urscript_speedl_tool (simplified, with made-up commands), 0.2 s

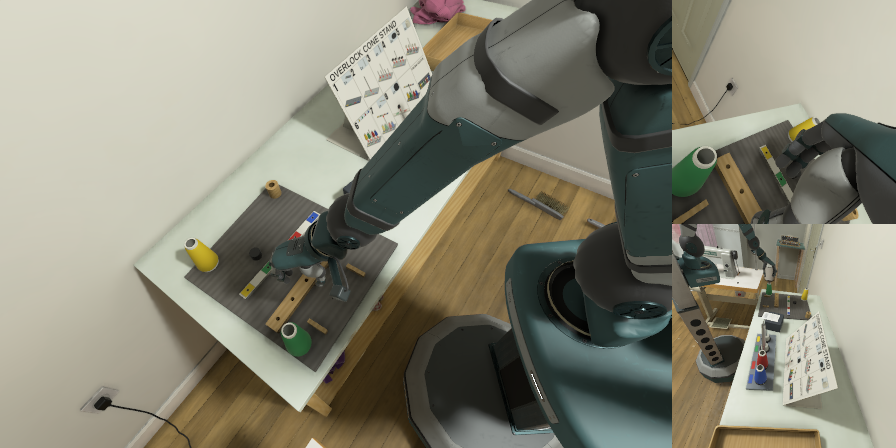R -135 616 281, 1 100 0, -97 1 22, 49, tips 15 15 124, 21 79 125, 4 79 126. Base. Camera 1636, -10 83 54, 99 11 0

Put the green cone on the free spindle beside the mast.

speedl(in_tool([0.184, 0.072, 0.111, -0.03, -0.02, -0.39]), a=5)
rq_move(123)
set_thumb([0.000, 0.000, 0.000])
set_index([0.000, 0.000, 0.000])
set_middle([0.000, 0.000, 0.000])
set_base([0.000, 0.000, 0.00])
